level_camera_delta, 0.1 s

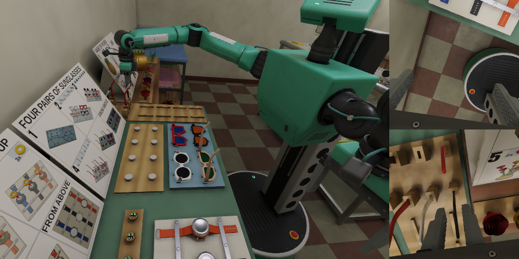R -279 423 942, 0 100 0, -12 0 99, 22. L 292 301 216, 0 100 0, -30 0 95, 110. Base. Camera 524, 6 57 82, 99 -11 0

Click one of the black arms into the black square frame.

R500500500501500500478 L500500500500500500500
